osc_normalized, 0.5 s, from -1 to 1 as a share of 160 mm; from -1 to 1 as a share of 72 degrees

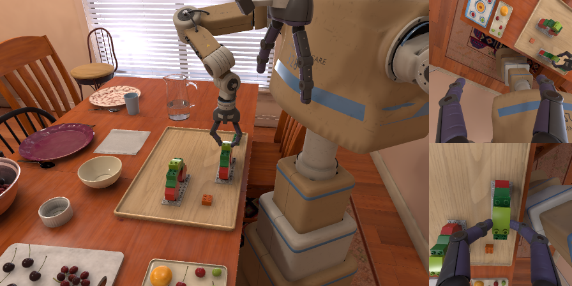R 223 -222 129, 0 0 -100, -87 49 0, 25, tips 0 -20 145, 0 21 146. L 279 163 513, 0 0 -100, 0 -100 0, 126, tips 0 75 146, 0 -74 147. Base. Camera 551 576 695, -28 -79 -55, -94 34 -1

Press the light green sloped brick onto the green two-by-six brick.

[-0.007, 0.004, -0.074, 0.000, 0.000, 0.000, 0.84, 0.000, 0.000, 0.000, 0.000, 0.000, 0.000, 0.000, 0.002, 0.000, 0.000, 0.000, 0.000, -1.00, 0.000, 0.000, 0.000, 0.000, 0.000, 0.000, 0.000, 0.000, 0.000]
